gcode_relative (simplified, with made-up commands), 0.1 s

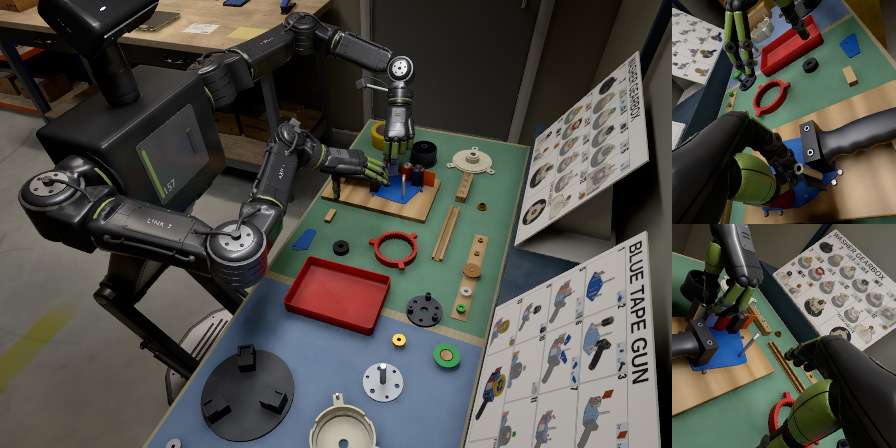R 403 214 130, 22 14 -97, 79 55 26, 96, tips 15 -12 123, 21 106 124, 4 106 125, -13 107 122, -28 104 102. L 421 396 86, 0 -7 -100, -28 96 -7, 0, tips 14 -40 125, 23 -49 124, 6 -54 125, -10 -42 56, -22 -42 51. Base. Camera 713 -525 799, -33 63 -70, 92 40 -7

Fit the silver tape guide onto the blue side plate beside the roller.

T2 G91 G1 X0.5 Y0.5 Z-0.6
T2 M100 (thumb) 0.4 7.6 3.1
T2 M100 (index) 0.5 -2.0 1.9
T2 M100 (middle) -0.2 -3.9 2.0
